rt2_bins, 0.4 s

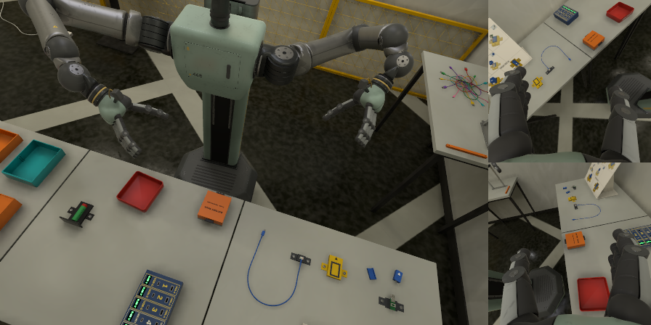R 469 -87 323, 13 85 -51, 98 -18 -6, 126, tips 0 -75 145, 23 74 147, 0 74 147, -23 74 147. L 287 475 354, 62 -40 -67, -72 -64 -28, 126, tips 0 76 145, 23 -74 147, 0 -74 147, -23 -74 147. Base. Camera 932 236 969, -57 -4 -82, -23 97 11

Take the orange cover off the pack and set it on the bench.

0 128 129 128 128 128 128 0 128 128 128 128 128 128 128 128 128 128 128 128 128 129 128 128 128 128 0 128 128 128 128 128 128 128 128 128 128 128 128 106 187 168
